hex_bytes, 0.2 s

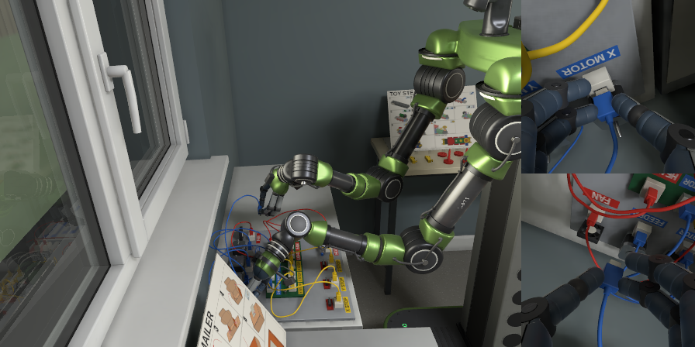R -47 712 1219, -50 86 12, 30 31 -90, 14, tips 0 -12 145, 12 23 146, -12 15 145. L -98 822 924, -52 85 -6, -39 -29 -87, 14, tips 0 12 145, 12 -23 146, -12 -15 144. Base. Camera 877, -3 44 90, 100 8 0

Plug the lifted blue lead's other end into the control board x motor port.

807802806800800800FFF8008008008008008008008008008237E7839800800800FEF800800800800800800800800800800800800
